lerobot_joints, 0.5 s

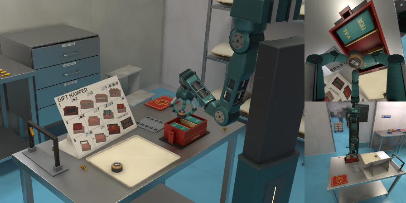R joints -8 2 117 -31 -85 -134, 451 -6 131, 12 1 -99, -72 69 -8, 43, tips 0 -31 137, 25 15 136, -26 15 136. Torso joints 824. Base. Camera -916 1076 936, 77 -50 -40, -53 -84 4
{"j1.pos": -7.9, "j2.pos": 2.3, "j3.pos": 116.6, "j4.pos": -30.6, "j5.pos": -85.1, "j6.pos": -133.5, "grip.pos": 29, "thumb_x.pos": 0.0, "thumb_y.pos": -30.5, "thumb_z.pos": 136.6, "index_x.pos": 25.3, "index_y.pos": 14.6, "index_z.pos": 136.4, "middle_x.pos": -25.8, "middle_y.pos": 14.9, "middle_z.pos": 136.4, "t1.pos": 824.2, "forward.pos": 0.0, "left.pos": 0.0, "turn_left.pos": 0.0}

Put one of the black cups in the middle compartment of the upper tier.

{"j1.pos": -7.7, "j2.pos": 2.1, "j3.pos": 114.4, "j4.pos": -31.3, "j5.pos": -83.1, "j6.pos": -132.0, "grip.pos": 19, "thumb_x.pos": 0.0, "thumb_y.pos": -28.3, "thumb_z.pos": 135.6, "index_x.pos": 22.3, "index_y.pos": 10.6, "index_z.pos": 134.5, "middle_x.pos": -21.8, "middle_y.pos": 9.9, "middle_z.pos": 134.6, "t1.pos": 824.2, "forward.pos": 0.0, "left.pos": 0.0, "turn_left.pos": 0.0}
